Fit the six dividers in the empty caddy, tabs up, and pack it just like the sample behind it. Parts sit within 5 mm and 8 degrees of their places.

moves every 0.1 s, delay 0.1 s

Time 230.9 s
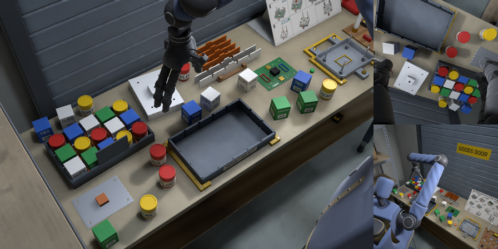C553 R497733465500600500441500419153t500408677i515590678m485590678e599627507

R500499498
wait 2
Re498500502
hold
Re497498504
R501500499e496497505
Re495496505
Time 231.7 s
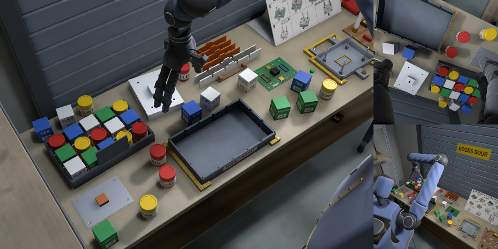C553 R497733465500600500441500420153t500408677i515590678m485590678e598626508

Re495497505
R500499498e495496505
Re495495505
Re494494505
Re494494506
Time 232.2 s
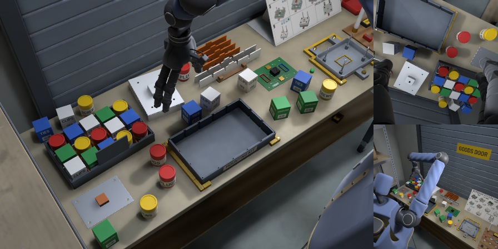C553 R497733465500600500441500419153t500408677i515590678m485590678e596623510

R500499498e493493506
Re493493506
Re493493506
Re493493507
Re493492507
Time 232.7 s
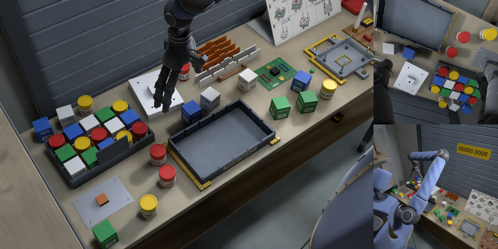C553 R497733465500600500441500419153t500408677i515590678m485590678e593618513

Re492492506
Re492493506
Re492493506
Re492492506
Re492492505
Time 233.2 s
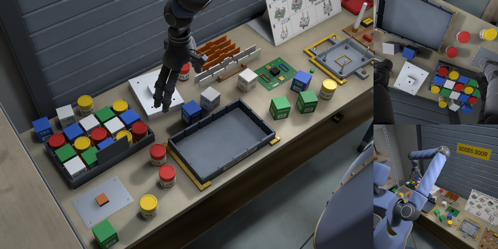C553 R497733465500600500441500419153t500408677i515590678m485590678e590612515

R500499499e492493505
Re492493505
Re492492505
Re492492505
Re492493505
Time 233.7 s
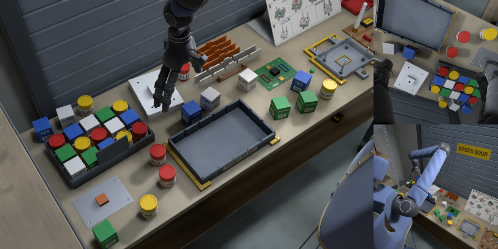C553 R497733465500600500441500419153t500408677i515590678m485590678e586607517

Re492493504
Re492493504
Re492493504
Re492493504
Re492493504
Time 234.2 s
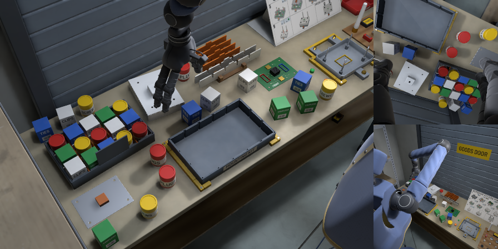C553 R497733465500600500441500419153t500408677i515590678m485590678e582602519

Re492493503
R500498499e493494503
Re494496503
Re495497502
Re496497502
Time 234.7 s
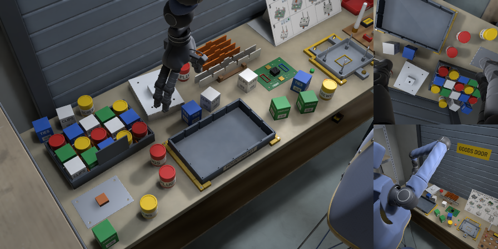C553 R497733465500600500441500419153t500408677i515590678m485590678e578597520

Re496498502
R501498498e496498502
Re497499501
Re497499501
hold
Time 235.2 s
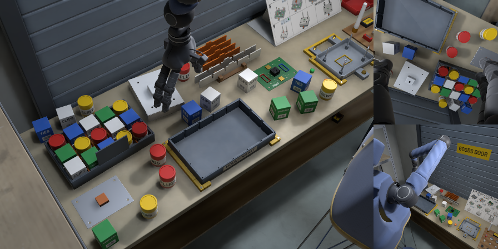C553 R498733465500600500441500419153t500408677i515590678m485590678e576595521

hold
hold
hold
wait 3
R501498499 B500501500
R503498500 B501502500
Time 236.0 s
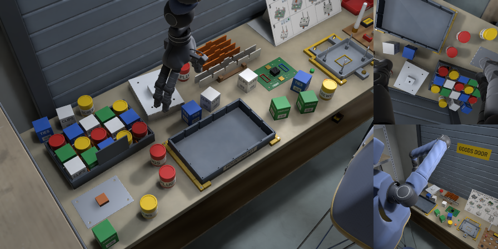C553 R497733465500600500441500419153t500408677i515590678m485590678e576594521

R504498501 B501503501
R504499502 B502504501
R505499502 B502505501
R506499503 B502506501
R507498504 B502506501
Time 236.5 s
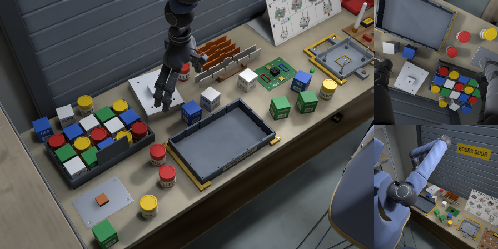C553 R498733465500600500441500419153t500408677i515590678m485590678e576594521

R508498504500501500500 B503507501
R510498504 B503508502
R510499505 B504509502
R510499506 B504510502
R510499507e508498506 B504511502
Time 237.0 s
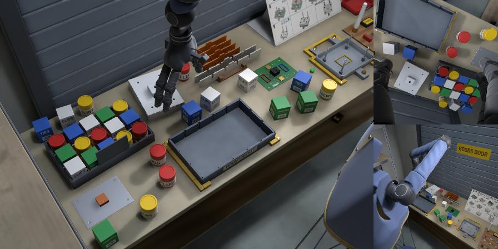C553 R498733465500600500441500419153t500408677i515590678m485590678e576594522

R512499507 B504511502
R513498507501501500500 B505512502
R514499508 B505513503
R514499508 B505513503
R514499509 B505513503
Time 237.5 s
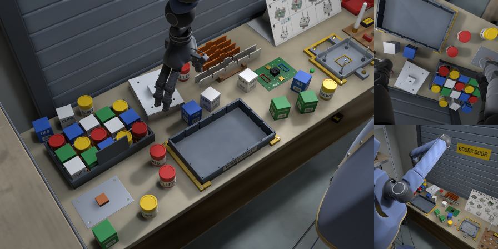C553 R498733465500600501441500419153t500408677i515590678m485590678e574593522

R515499510500501500500 B505514502
R516499509 B506514502
R516498509e515499509 B506515503
R515498510e515498509 B506515503
R515498510500501499500e516501510 B506516503
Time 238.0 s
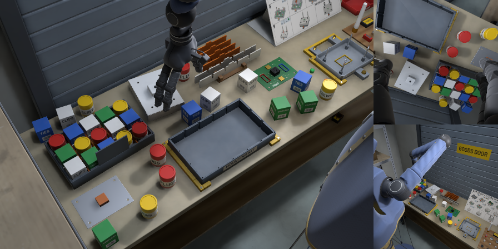C553 R498733465499600500441500419153t500408677i515590678m485590678e574593522

R517499510e517502511 B506516503
R517499511e519502512 B506516503
R517499511e519502512 B506516503
R517499511500501500500e519502511 B506516503
R517499511 B506516503
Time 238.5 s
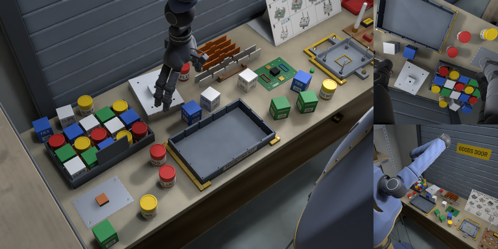C553 R498733465500600500441500419153t500408677i515590678m485590678e574592522

R517498511 B506516504
R517499511 B506516504
R517499510501501500500 B506516503
R517499510 B507516503
R516498510e519501508 B507516503
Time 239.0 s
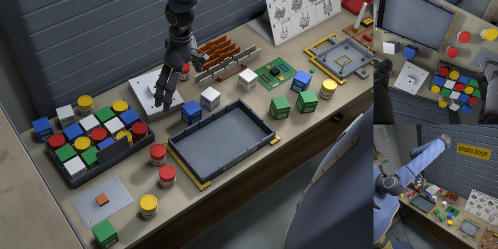C553 R498733465500600500441500419153t500408677i515590678m485590678e575593521

R516499510e519500508 B506515503
R516499510500501499500e519502509 B505515503
R516498510e520503509 B505515503
R515498509500501500500e519504508 B506514502
R514498508e519503508 B506513502
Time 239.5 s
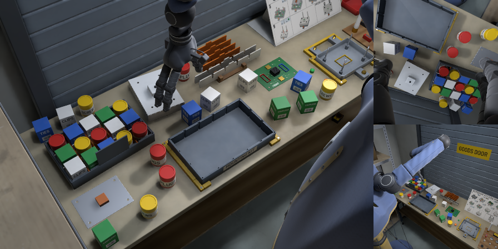C553 R498733466500600500441500419153t500408677i515590678m485590678e576593520

R513499509 B505513503
R513500509 B504513503
R513499507 B504512502
R512498506 B505511502
R511498506500501500500 B505511502
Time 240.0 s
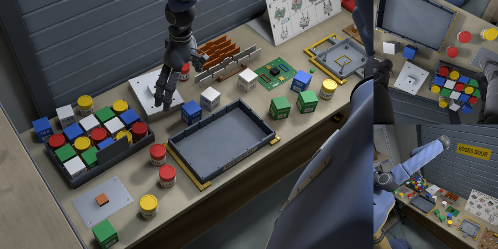C553 R498733466500600500441500419153t500408677i515590678m485590678e578595519

R510499506 B504510502
R510499506 B503509502
R510498505e511501502 B503508502
R509498504 B503508501
R507499503 B503507501
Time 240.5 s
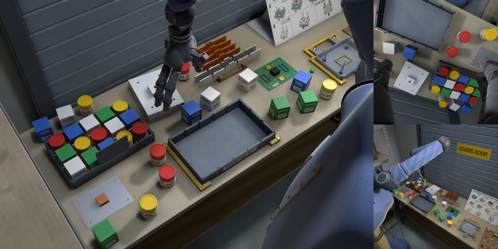C553 R498733466500600500441500419153t500408677i515590678m485590678e579595518

R506499503 B502506501
R505499502 B502505501
R504499501 B502504501
R503498501 B501503501
R503498500 B501502500
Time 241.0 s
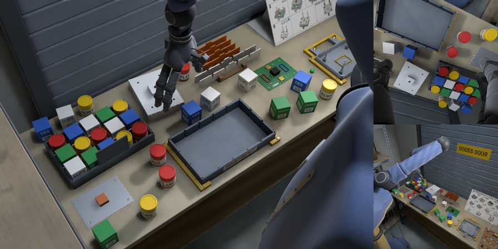C553 R498733466500600500441500419153t500408677i515590678m485590678e579596517

hold
R501499499
hold
hold
Rt500501500i500499500m500499500
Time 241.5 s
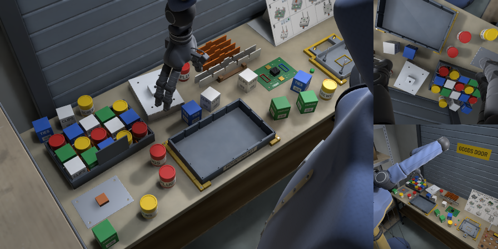C553 R498733466500600500441500419153t500408677i515590678m485590678e580596517

R502500501500499500500t500509500i500491500m500491500e507509505
R504502505500498500500t500512500i500488500m500488500e511516508
R508506512500495500500t500511499i500489499m500489499e518525512
R511511519500492500500t500508499i500490499m500490499e524534515
R515516528500489500500t500507500i500489500m500489500e532537516
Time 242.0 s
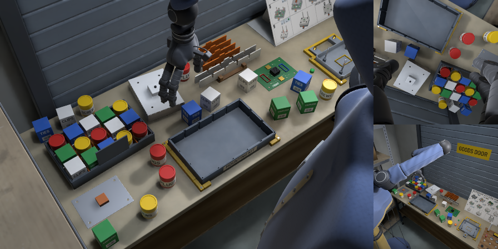C553 R500735470500600500446500416134t500421677i515577678m485577678e584602519

R519519534501487500500t500506500i500488500m500488500
R521521538501485501500t500506500i500488500m500488500
R522522540501484501500t500507500i500488500m500488500e544536510
R524524541501484500500t500508500i500488500m500488500
R524524543501484500500t500508500i500488500m500488500
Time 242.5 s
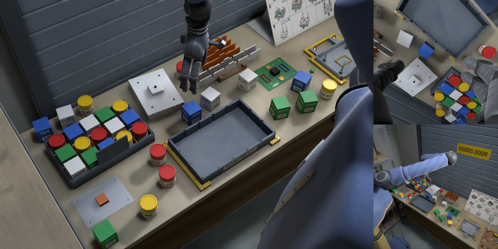C553 R511747491500600500471500404106t500431677i515559678m485559678e603619526

R522523543501484501500t500509500i500488500m500488500
R522523541501484500500t500509500i500488500m500488500e535528502
R523523541501484500500t500510500i500488500m500488500
R523524542501484500500t500510500i500488500m500488500e530525499
R523524542501483501500t500510500i500488500m500488500e526525497
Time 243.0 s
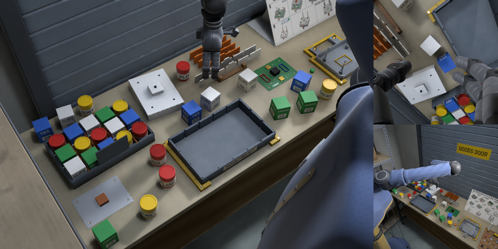C553 R524761515500600499501499400074t500445677i515541678m485541678e622633527

R522523542501483501500t500512500i500488500m500488500
R522523542502484501500t500512500i500488500m500488500
R522524541502484500500t500512500i500488500m500488500
R523526541501484500500t500512500i500488500m500488500e509508499
R522526541501484501500t500512500i500489500m500489500e506507499
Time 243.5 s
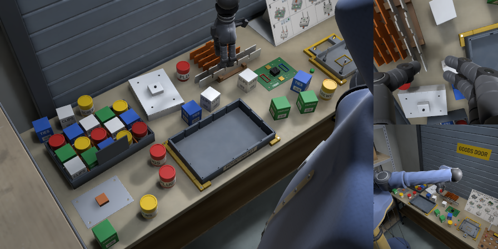C553 R536775539500600499532499405039t500463677i515523678m485523678e633643526

R520525538501484501500t500513500i500495500m500495500e501505500
R519524534502486500500t500513500i500496500m500496500e499507501
R515519528502488500500i500499500m500499500e500510501
R512515521501491501500t500506498i500493498m500493498e501513500
R508509513501494501500t500503500i500499500m500499500e502512500
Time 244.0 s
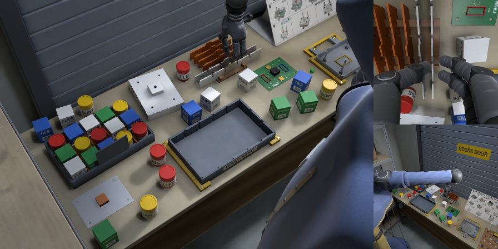C553 R546789558500600499555499417013t500480677i515515678m485515678e634646525

R504503506501497500500t500507497i500495498m500495498e499508501
R501500501501499500500t500514494i500491496m500491496
R500499499t500501501i500502501m500502501
Rt500496503i500505502m500505502
hold
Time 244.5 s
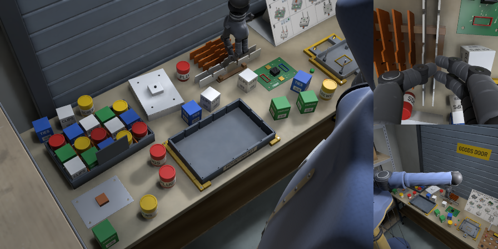C553 R548791561500600500559500419000t500489674i515510676m485510676e636649525

hold
hold
R500497498
R500496497
hold
hold
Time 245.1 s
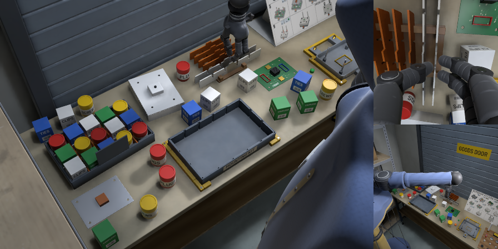C553 R548790560500600500558500419008t500484677i515514678m485514678e636649525

hold
R501505498e496508501
R501513498e495513501
R502519498
R501519498
R501515498
